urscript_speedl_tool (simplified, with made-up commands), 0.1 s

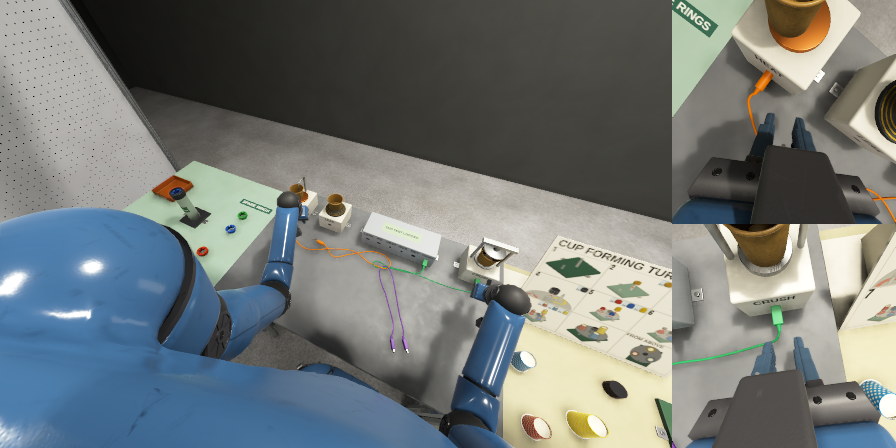R 494 745 295, 27 87 41, 90 -8 -43, 29. L -157 745 624, 1 91 41, 100 -2 2, 27. Base. Camera 815, 0 78 63, 100 0 0

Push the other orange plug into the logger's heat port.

right: speedl(in_tool([0.000, 0.000, 0.000, 0.00, 0.00, 0.00]), a=5)
right: rq_move(177)
left: speedl(in_tool([-0.104, 0.099, -0.035, 0.48, -0.04, -0.97]), a=5)
left: rq_move(181)
set_base([0.000, 0.000, 0.00])
